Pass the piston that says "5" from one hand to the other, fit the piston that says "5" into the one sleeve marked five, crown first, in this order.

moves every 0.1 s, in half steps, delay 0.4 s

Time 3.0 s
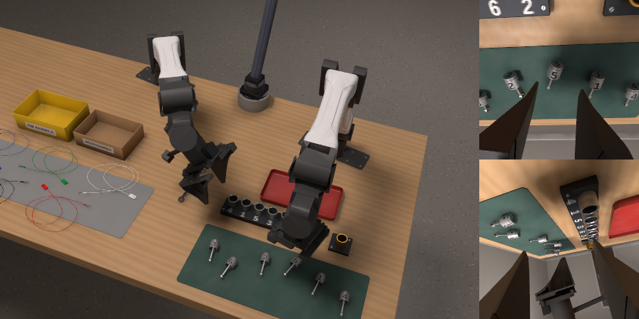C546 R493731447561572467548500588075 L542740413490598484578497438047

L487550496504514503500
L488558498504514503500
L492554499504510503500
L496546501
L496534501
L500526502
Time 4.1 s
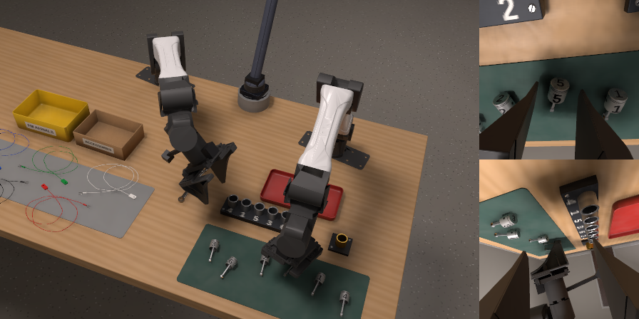C546 R493731447561572467548500588075 L540753411487598486573500431047

L497508504500502500468
hold
hold
L502510502502500498500
hold
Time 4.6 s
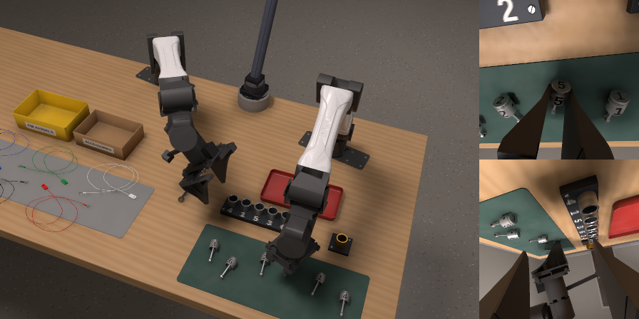C546 R493731447561572467548500588075 L539754411486598486572500431019

hold
R506498503499496494460 L499490504502502500500
R505492505496496489500 L499472504502504502500
R508484510495494483500 L493462507498514510500
R503472509493496481500 L486456508493522519500
R499464504490496478500 L484452509491528525500
R497462504488496477500 L486452512491530529500
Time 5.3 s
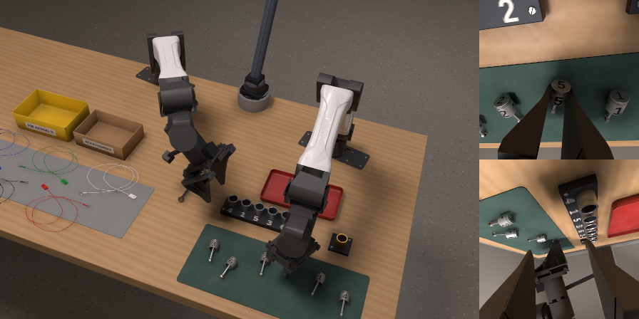C546 R493731447564570467546500589040 L540752412486598487572501431019

R499464504490496478500 L483456515491530529500
R501468504490494478500 L480460521493530527500
R501470506490494476500 L477462524493532527500
R501470508492494476500 L475460526491532529500
R499470508492496478500 L472458530491532529500
